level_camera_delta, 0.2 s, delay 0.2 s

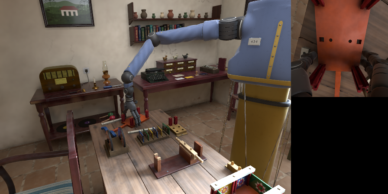R -144 655 1236, 0 100 1, 72 1 -69, 137, tips 0 -80 177, 15 79 179, -15 79 178. Base. Camera 676, -1 34 94, 100 4 0

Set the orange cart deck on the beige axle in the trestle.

R500500500500500500491t500502500i500493500m500497500 B500500500
